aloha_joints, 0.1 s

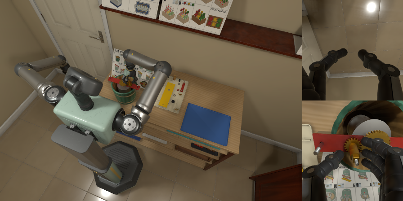R joints 113 13 -109 97 -68 24 75, 507 3 254, -4 10 -99, -17 98 10, 32, tips 0 -25 145, 23 24 147, 0 24 146, -23 24 146. L joints 97 79 -124 94 -63 -1 95, 420 545 52, 1 1 -100, -99 15 -1, 19, tips 0 19 145, 23 -102 129, 0 -17 147, -23 -103 129. Torso joints 840. Base. Camera -236 -436 1327, 50 17 -85, 36 -93 3
[1.700, 1.381, -2.156, 1.632, -1.104, -0.016, 1.660, 0.15, 0.000, 0.019, 0.145, 0.023, -0.102, 0.129, 0.000, -0.017, 0.147, -0.023, -0.103, 0.129, 1.979, 0.233, -1.909, 1.690, -1.180, 0.411, 1.313, 0.25, 0.000, -0.025, 0.145, 0.023, 0.024, 0.147, 0.000, 0.024, 0.146, -0.023, 0.024, 0.146, 0.840, 0.000, 0.000, 0.000]

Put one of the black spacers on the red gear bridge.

[1.700, 1.382, -2.156, 1.633, -1.104, -0.016, 1.660, 0.15, 0.000, 0.019, 0.145, 0.023, -0.102, 0.130, 0.000, -0.018, 0.147, -0.023, -0.103, 0.128, 1.994, 0.235, -1.899, 1.691, -1.192, 0.426, 1.314, 0.25, 0.000, -0.025, 0.145, 0.023, 0.023, 0.147, 0.000, 0.024, 0.146, -0.023, 0.024, 0.147, 0.840, 0.000, 0.000, 0.000]
